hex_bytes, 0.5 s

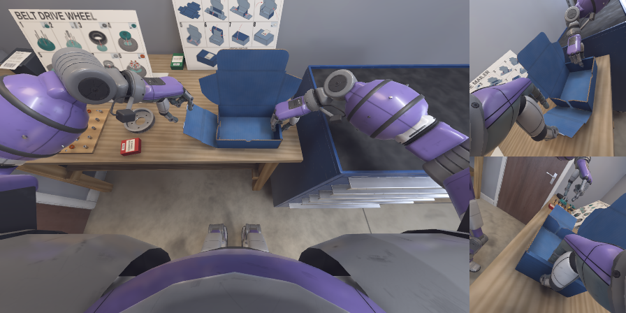R 163 489 332, -7 100 0, -100 -7 7, 3, tips 15 34 124, 16 61 126, 6 44 70, -10 41 62. L -156 373 311, 7 99 7, -71 10 -69, 26, tips 15 -19 124, 15 -75 125, 6 -43 74, -10 -40 66. Base. Head 0 66. Camera 537, 0 91 41, 100 0 0

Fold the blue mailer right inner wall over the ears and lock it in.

800800800800800800CCD7FF79B7FF8018547F47F5808843800800825800800800800800800BB0800800800800800800800800800800800800800800800800800
